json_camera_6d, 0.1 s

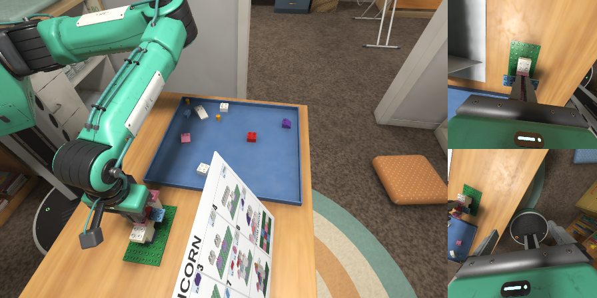R -496 95 328, 3 64 77, -87 39 -29, 110. L -200 154 518, 3 62 79, -99 -10 12, 7. Base. Camera 1398, -3 -64 -77
{"right": {"position": [-0.496, 0.095, 0.328], "rotation": [0.487, 0.660, -0.572, -0.873, 0.392, -0.291], "gripper": 0.110}, "left": {"position": [-0.200, 0.154, 0.518], "rotation": [-0.151, 0.782, -0.605, -0.988, -0.100, 0.117], "gripper": 0.007}, "base": [0.000, 0.000, 0.000]}

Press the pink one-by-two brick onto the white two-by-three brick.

{"right": {"position": [-0.496, 0.095, 0.328], "rotation": [0.487, 0.660, -0.572, -0.873, 0.393, -0.290], "gripper": 0.110}, "left": {"position": [-0.200, 0.156, 0.519], "rotation": [-0.151, 0.782, -0.605, -0.988, -0.100, 0.117], "gripper": 0.009}, "base": [0.000, 0.000, 0.000]}
